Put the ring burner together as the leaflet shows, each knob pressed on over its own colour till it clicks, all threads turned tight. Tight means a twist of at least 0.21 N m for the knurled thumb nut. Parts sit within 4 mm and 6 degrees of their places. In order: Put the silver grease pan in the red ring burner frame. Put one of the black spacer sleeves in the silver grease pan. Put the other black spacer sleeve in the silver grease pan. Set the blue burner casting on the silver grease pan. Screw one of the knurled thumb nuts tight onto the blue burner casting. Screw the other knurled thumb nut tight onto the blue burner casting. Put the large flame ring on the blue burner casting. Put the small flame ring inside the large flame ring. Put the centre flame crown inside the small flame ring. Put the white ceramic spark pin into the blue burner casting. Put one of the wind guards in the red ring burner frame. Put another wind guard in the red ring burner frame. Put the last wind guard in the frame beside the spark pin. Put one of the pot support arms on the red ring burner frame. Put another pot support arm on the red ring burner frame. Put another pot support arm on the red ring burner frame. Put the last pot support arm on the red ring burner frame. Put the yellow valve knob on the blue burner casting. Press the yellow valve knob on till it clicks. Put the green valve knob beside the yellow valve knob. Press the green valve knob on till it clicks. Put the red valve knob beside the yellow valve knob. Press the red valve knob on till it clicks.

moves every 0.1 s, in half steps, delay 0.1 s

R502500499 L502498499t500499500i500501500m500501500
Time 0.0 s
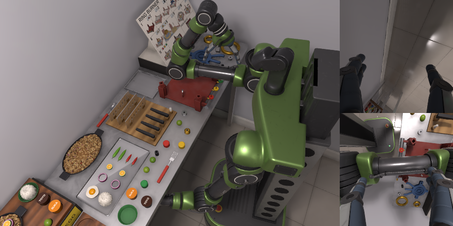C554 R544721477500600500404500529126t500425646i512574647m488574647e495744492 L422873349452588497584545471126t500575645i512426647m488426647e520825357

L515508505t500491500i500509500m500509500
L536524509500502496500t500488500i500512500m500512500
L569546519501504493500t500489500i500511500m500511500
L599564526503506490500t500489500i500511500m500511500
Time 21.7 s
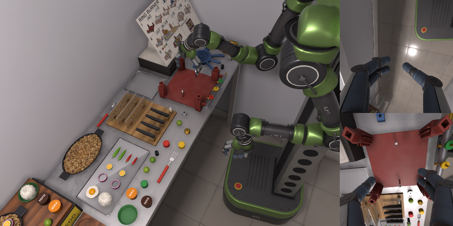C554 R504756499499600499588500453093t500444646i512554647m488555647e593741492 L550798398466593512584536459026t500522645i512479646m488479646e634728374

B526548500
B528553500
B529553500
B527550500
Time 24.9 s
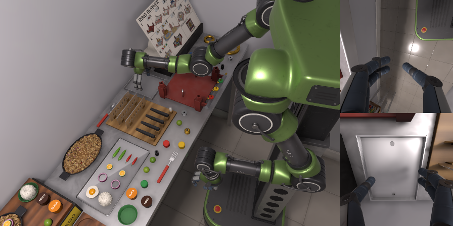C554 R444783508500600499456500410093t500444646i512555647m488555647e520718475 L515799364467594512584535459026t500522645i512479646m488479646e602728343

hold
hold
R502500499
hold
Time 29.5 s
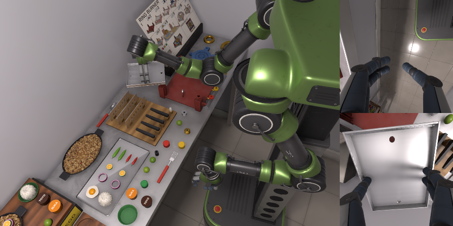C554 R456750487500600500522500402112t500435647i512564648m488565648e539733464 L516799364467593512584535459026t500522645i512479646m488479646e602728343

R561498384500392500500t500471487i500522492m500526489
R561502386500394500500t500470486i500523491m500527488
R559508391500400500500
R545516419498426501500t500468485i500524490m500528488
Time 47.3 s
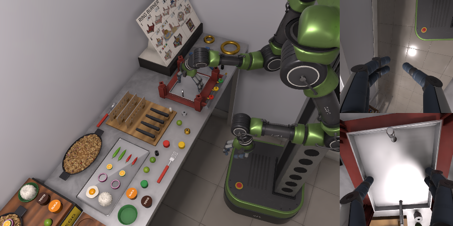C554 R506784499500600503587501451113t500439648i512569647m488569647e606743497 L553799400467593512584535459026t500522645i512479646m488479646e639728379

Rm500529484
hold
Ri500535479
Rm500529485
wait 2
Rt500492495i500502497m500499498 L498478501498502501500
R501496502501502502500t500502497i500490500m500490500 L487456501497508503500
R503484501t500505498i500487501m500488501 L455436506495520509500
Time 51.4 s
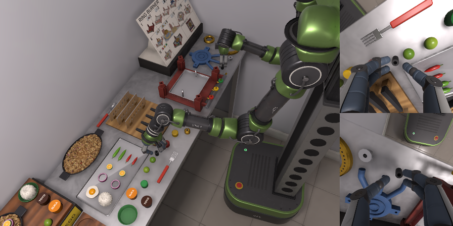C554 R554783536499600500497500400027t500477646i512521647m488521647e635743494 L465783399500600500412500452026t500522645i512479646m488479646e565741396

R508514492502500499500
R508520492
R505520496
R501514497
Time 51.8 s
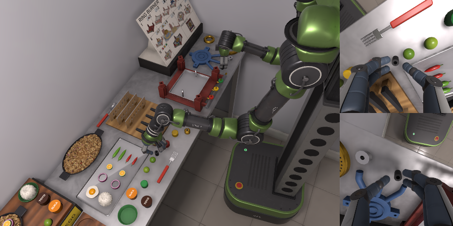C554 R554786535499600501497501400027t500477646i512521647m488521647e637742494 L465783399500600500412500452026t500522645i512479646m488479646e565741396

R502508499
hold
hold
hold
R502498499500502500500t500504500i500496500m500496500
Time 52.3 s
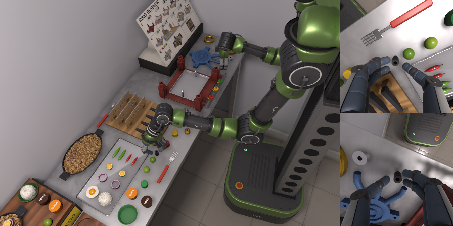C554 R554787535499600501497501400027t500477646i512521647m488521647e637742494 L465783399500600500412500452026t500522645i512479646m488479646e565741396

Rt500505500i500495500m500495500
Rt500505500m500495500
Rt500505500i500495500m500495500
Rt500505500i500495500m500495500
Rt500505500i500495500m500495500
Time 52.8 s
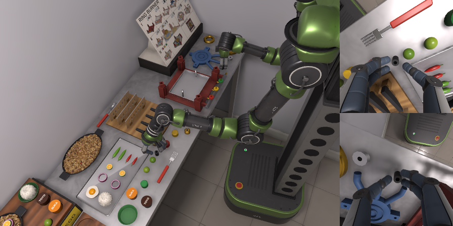C554 R554787535500600501496501400015t500483646i512516647m488515647e636742494 L465783399500600500412500452026t500522645i512479646m488479646e565741396

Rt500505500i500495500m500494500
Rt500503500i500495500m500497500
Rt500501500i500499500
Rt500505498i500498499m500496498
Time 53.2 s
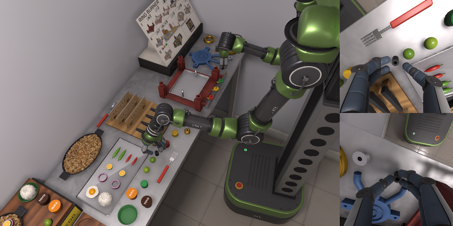C554 R554787535500600501496501400009t500486646i512512647m488512648e636742494 L465783399500600500412500452026t500522645i512479646m488479646e565741396

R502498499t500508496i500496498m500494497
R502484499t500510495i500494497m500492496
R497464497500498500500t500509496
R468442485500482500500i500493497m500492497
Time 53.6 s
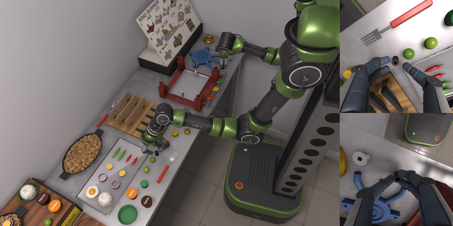C554 R554786535500600501496501400006t500488645i512512647m488512647e636743494 L465783399500600500412500452026t500522645i512479646m488479646e565741396

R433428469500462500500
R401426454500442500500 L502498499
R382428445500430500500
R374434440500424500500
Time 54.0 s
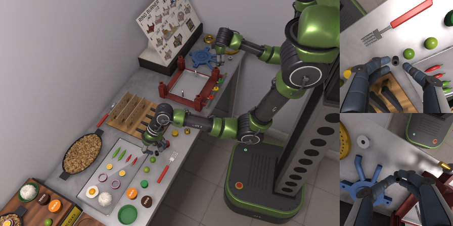C554 R544776531500600501517501401006t500488645i512512646m488512647e627744497 L465783399500600500412500452026t500522645i512479646m488479646e565741396

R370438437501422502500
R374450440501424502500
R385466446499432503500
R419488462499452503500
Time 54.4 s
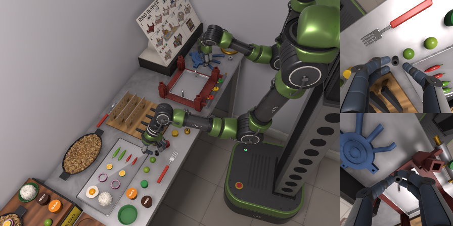C554 R526767522500600501552501414006t500488645i512512646m488512647e615744499 L465783399500600500412500452026t500522645i512479646m488479646e565741396

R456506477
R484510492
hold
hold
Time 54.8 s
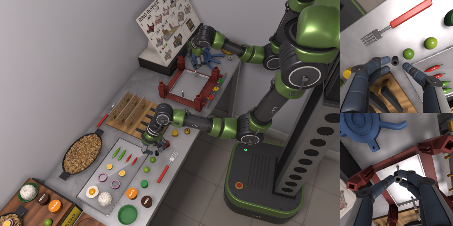C554 R515767517499600500568501427006t500488645i512512646m488512647e608743499 L465783399500600500412500452026t500522645i512479646m488479646e565741396

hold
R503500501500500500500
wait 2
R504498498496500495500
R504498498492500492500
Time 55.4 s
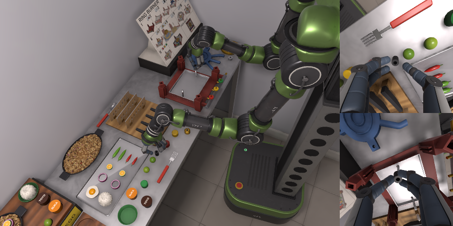C554 R515767517499600500569501427006t500488645i512512646m488512647e608743499 L465783399500600500412500452026t500522645i512479646m488479646e565741396

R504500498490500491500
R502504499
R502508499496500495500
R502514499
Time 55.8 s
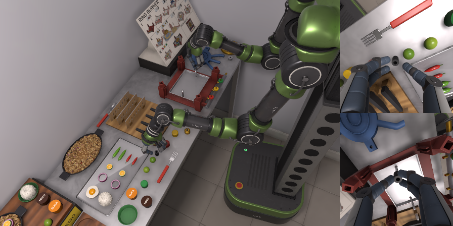C554 R515768517503600496568495427006t500488645i512512646m488512647e606743499 L465783399500600500412500452026t500522645i512479646m488479646e565741396

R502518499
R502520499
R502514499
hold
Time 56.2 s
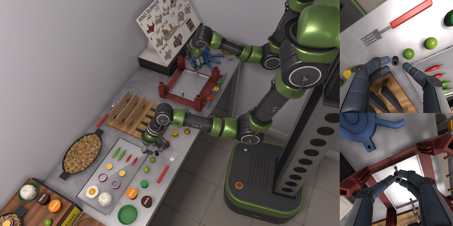C554 R515770517504600496568494427006t500488645i512512646m488512647e606743499 L465783399500600500412500452026t500522645i512479646m488479646e565741396

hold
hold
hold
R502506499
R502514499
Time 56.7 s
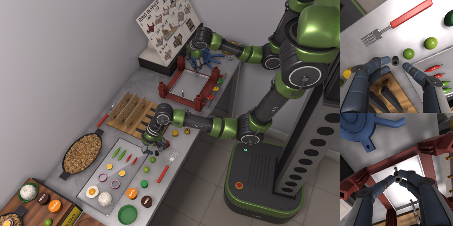C554 R515771517504600496568494427006t500488645i512512646m488512647e607743499 L465783399500600500412500452026t500522645i512479646m488479646e565741396

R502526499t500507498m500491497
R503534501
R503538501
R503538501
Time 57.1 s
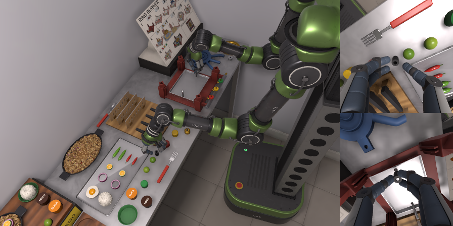C554 R515776517504600495568494427006t500488645i512511646m488511647e608743499 L465783399500600500412500452026t500522645i512479646m488479646e565741396

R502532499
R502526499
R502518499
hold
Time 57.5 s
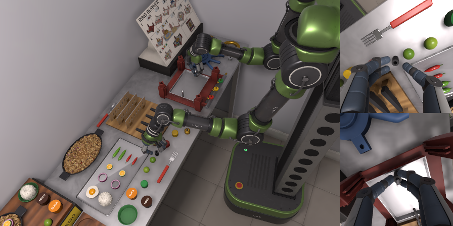C554 R515781517504600495568494427006t500488646i512511646m488511647e609743499 L465783399500600500412500452026t500522645i512479646m488479646e565741396

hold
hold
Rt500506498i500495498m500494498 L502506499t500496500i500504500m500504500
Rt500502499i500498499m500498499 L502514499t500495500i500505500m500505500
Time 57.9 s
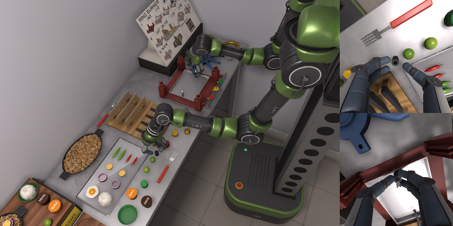C554 R515781517504600496568494427007t500488646i512511646m488511647e609743499 L465783399500600500412500452025t500522645i512479646m488479646e565741396

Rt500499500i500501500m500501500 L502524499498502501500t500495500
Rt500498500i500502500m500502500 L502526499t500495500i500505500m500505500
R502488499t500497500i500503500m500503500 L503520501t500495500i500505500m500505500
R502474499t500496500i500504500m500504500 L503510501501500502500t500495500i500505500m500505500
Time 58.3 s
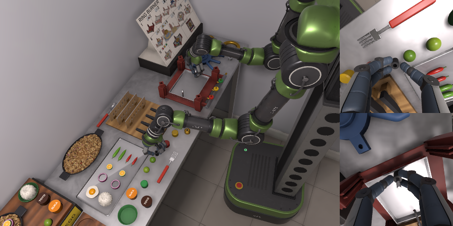C554 R515781517504600496568494427010t500486646i512513646m488513647e609743499 L465786399500600500412500453015t500516645i512484647m488484647e566741396

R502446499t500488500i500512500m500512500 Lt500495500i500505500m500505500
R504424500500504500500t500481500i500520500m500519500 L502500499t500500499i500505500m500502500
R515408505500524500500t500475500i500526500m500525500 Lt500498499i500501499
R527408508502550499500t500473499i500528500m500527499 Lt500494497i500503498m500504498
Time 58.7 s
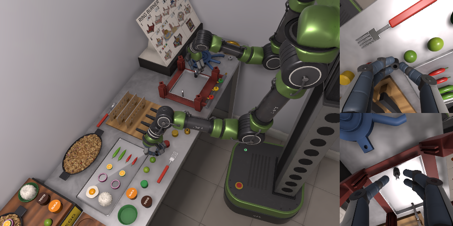C554 R516773517504600495568494426038t500472646i512527647m488526647e608743499 L465787399500600500412500453009t500514646i512488647m488487647e566741396

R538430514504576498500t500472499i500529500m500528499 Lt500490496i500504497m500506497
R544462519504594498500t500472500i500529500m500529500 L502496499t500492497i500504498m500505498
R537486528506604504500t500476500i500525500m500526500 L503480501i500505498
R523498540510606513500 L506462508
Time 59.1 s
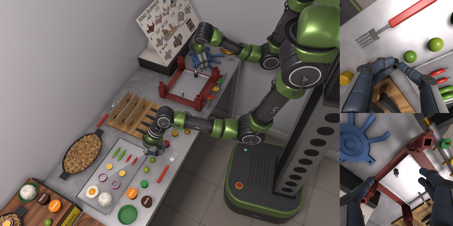C554 R522763519502600496526495404114t500434646i512565647m488565648e604742499 L465787399500600500412500453007t500512645i512488646m488488646e566741396

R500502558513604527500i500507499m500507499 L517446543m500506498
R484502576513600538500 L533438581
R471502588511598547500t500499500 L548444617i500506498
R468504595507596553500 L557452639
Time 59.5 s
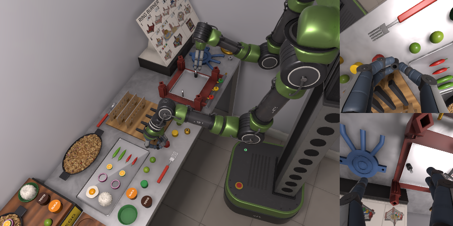C554 R520763528487599504477501403126t500427646i512572647m488572647e603742500 L468779406499600500412499453007t500512645i512488646m488488646e567741397

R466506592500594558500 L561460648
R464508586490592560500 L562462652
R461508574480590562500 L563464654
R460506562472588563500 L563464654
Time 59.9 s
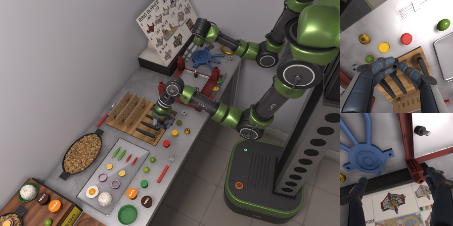C554 R514765542462591516434485426126t500427646i512572646m488572647e602742502 L477773430499600499412499453007t500512645i512488646m488488646e568741402

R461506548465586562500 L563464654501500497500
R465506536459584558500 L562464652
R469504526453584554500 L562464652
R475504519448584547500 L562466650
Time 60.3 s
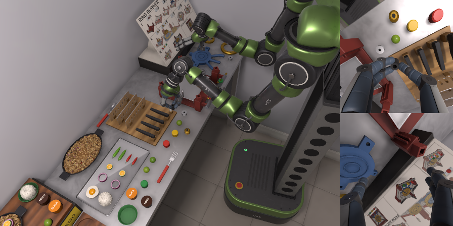C554 R506766551441577523420446475126t500427646i512572646m488572647e601742505 L487767457500600499412499453007t500512645i512488646m488488646e565739413

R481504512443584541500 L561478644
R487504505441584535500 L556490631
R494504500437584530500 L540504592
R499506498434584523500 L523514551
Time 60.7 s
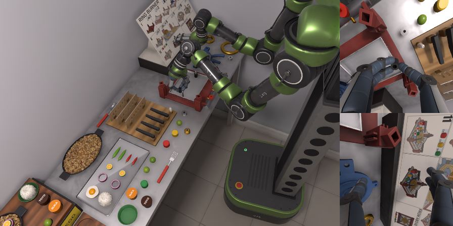C554 R503767553437572528434431530126t500427646i512572646m488572647e601741507 L496765479500600499412500453007t500512645i512488646m488488646e564735423

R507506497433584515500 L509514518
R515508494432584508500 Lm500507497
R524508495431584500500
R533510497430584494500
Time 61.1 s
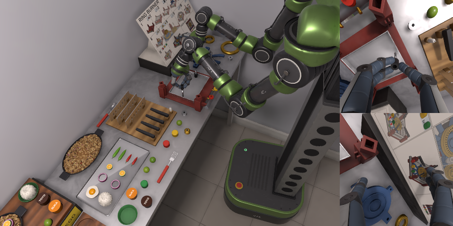C554 R505768552445579528464448578126t500427646i512572646m488572647e601741510 L497766481500600500412500453007t500512645i512488646m488488646e564735425

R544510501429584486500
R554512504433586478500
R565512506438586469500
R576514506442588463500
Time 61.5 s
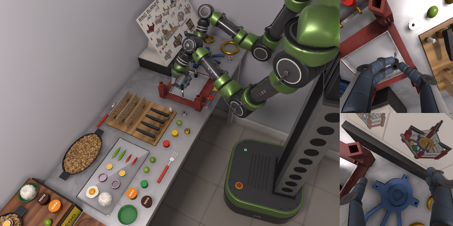C554 R511770553462591519498479598126t500427646i512572646m488572647e600741512 L497767481500600500412500453007t500512645i512488646m488488646e564735424

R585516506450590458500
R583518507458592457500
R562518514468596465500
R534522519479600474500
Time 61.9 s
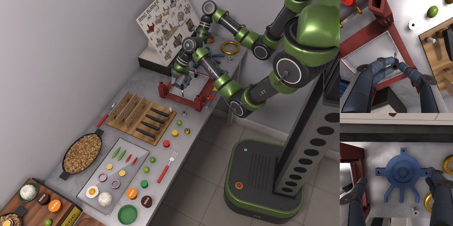C554 R525774555492600503550501587126t500427646i512572646m488572647e602741514 L497767481500600500412500453007t500512645i512488646m488488646e564735424

R506542526488596486500
R491562525495584493500
R488562518499556498500
R493548509
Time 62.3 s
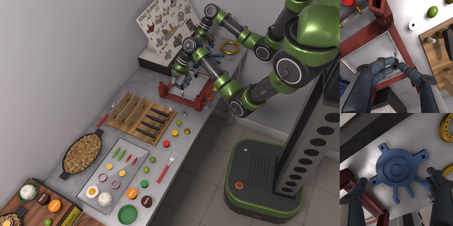C554 R526782559500600500584501555126t500427646i512572646m488572647e605741512 L497767481500600500412500453007t500512645i512488646m488488646e564735424

R499528503501512502500
hold
hold
R501500497
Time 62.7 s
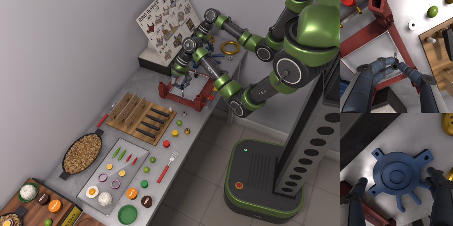C554 R525785559499600500587501550126t500427646i512572646m488572647e606742511 L497767481500600500412500453007t500512645i512488646m488488646e564735424

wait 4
R500496496 L500498496
hold
hold
hold
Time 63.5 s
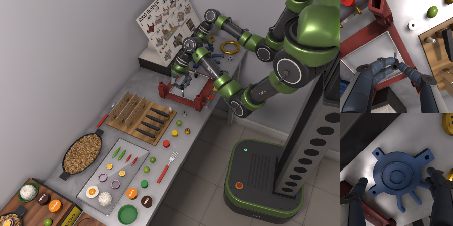C554 R525785559499600500587501550126t500427646i512572646m488572647e606742511 L497767481500600500412500453007t500512645i512488646m488488646e564735424

hold
L500502496503498497500
L500506496504498494500
L500512496
L500516496
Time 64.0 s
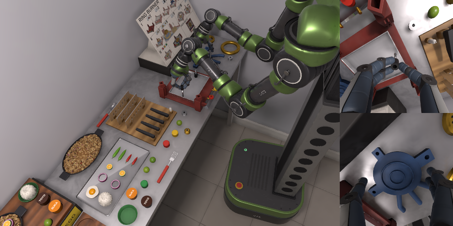C554 R525785559499600500587501550126t500427646i512572646m488572647e606742511 L497767481502600501412503452007t500512645i512488646m488488646e563735424

L503518497
L503518497
L501514497
L501508497
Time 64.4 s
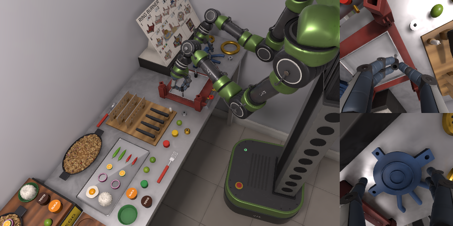C554 R525785559499600500587501550126t500427646i512572646m488572647e606742511 L497770481503600501412503452007t500512645i512488646m488488646e564735423

hold
hold
hold
L501508497
L501518497
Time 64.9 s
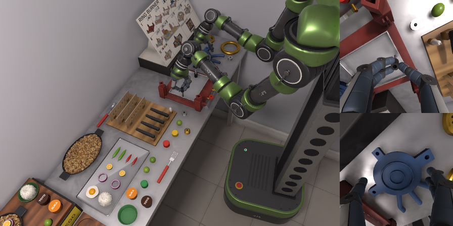C554 R525785559499600500587501550126t500427646i512572646m488572647e606742511 L497771481503600501412503452007t500512645i512488646m488488646e564735423

L501534497497500499500
L501542497
L501544497
L503538497
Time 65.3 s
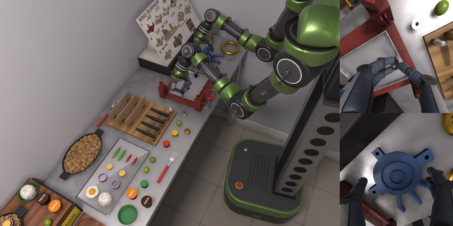C554 R525785559499600500587501550126t500427646i512572646m488572647e606742511 L497775481503600501412503452007t500512645i512488646m488488646e564735423

L503526497
L503516497
hold
hold
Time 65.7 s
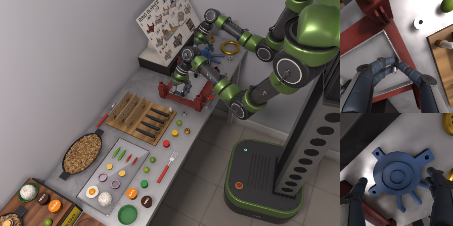C554 R525785559499600500587501550126t500427646i512572646m488572647e606742511 L497780481503600500412503452007t500512645i512488646m488488646e564736423

hold
hold
R505474496502494499500 L501500497500502500500t500497499i500503499m500504499
R509450496502482499500 Lt500499500i500501500m500501500
R521438493503454503500 Lt500502500i500498500m500498500
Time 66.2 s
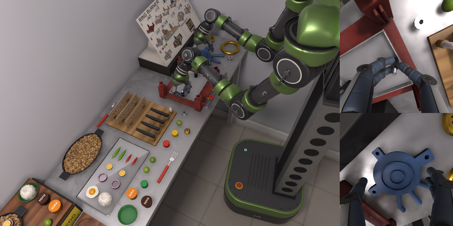C554 R525784559499600500586501551126t500427646i512572646m488572647e605742512 L497781481503600500412503452007t500512645i512488646m488488646e565736422

R529440492505426507500 L501498497t500503500i500497500m500497500
R518454501513406516500 L501486497t500504500i500496500m500496500
R496468512523400525500 L501470497t500509501i500492500m500492500
R470478527538404534500 L501442497t500514501i500488500m500488500
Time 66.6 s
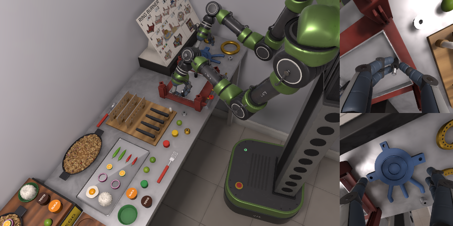C554 R528775559493600504560501580126t500427646i512572646m488572647e604741514 L497780481504600500412503453014t500515645i512485646m488484647e564736423

R455482538550408538500 L498420496500494500500t500511500
R451484544561412533500 L491416489501466502500t500507500
R455484544568412528500 L479424481503436507500
R463484541572412518500 L450444484513412516500
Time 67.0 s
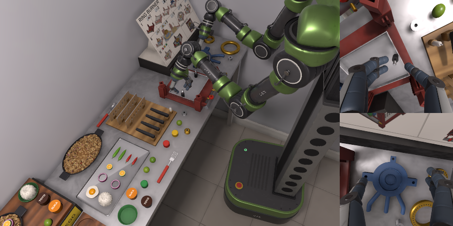C554 R522773564471594518520488597126t500427646i512572646m488572647e603741515 L496770480503600500414503449036t500527645i512474646m488474647e563735424

R472486537575412508500 L421458491524402527500
R481488534573412498500 L395470498536400530500
R491488530571412488500 L384476502546400533500
R500490522567412479500 L389480503555402529500
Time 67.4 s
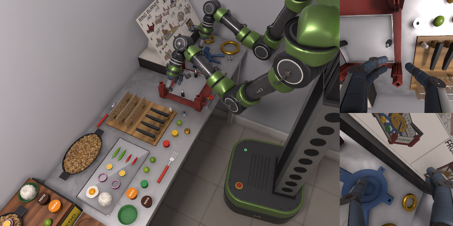C554 R516771573450579535472447580126t500427646i512572646m488572647e603741513 L483763479487598512455505411037t500528645i512473646m488473647e555730428

R509490516564412472500 L399482502559404523500
R516492508559412465500 L415482503564406515500
R522494502554412458500 L430484503568406509500
R530496494549412452500 L445484503569406500500
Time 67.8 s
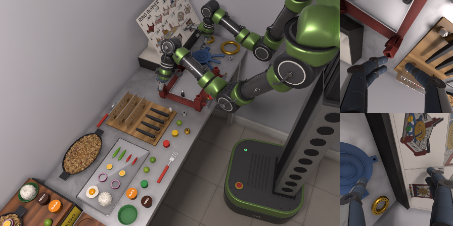C554 R517769575444575536438433542126t500427646i512572646m488572647e603741512 L468760481466590527497528404037t500528645i512473646m488473647e550728427

R533496486543412446500 L458484504569406493500
R540496477534410441500 L472482501567408483500
R542498465528410437500 L484484498564408476500
R546500453519408436500 L495486493561410469500
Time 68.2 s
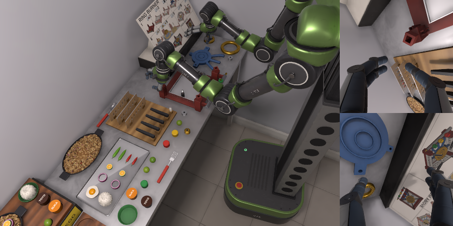C554 R521769574449581529414450489126t500427646i512572646m488572647e603741510 L460758482450578538541559431037t500528645i512473646m488473647e547728424

R545500441511408437500 L504486490558410461500
R545500432501406439500 L515486485555410454500
R541502427494404444500 L525486477550410447500
R525502440494400455500 L535486468545410441500
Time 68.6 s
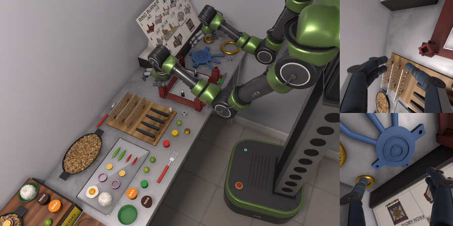C554 R529770564471595512424485437126t500427646i512572646m488572647e604742507 L460755481446576536579561489037t500528645i512473646m488473647e546729419

R506504456500396468500 L543484458540412434500
R483510481508392482500 L553484444534412430500
R469524498511392491500 L558482426527410428500
R466552506513408499500 L563482407518408428500
